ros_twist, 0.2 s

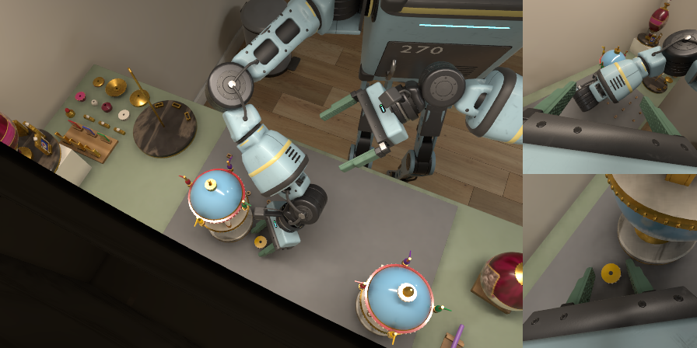R 536 -396 27, 28 -57 -77, -90 -43 -1, 54. L 397 -232 345, 33 -80 -49, -93 -38 -1, 110. Base. Camera 791 -258 1051, -39 -14 -91, -14 99 -9

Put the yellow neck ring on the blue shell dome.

right_twist: {linear: {x: 0.000, y: 0.000, z: 0.000}, angular: {x: 0.00, y: 0.00, z: 0.00}}
right_gripper: {position: 0.026}
left_twist: {linear: {x: 0.000, y: 0.000, z: 0.000}, angular: {x: 0.00, y: 0.00, z: 0.00}}
left_gripper: {position: 0.110}
cmd_vel: {linear: {x: 0.000, y: 0.000}, angular: {z: 0.00}}
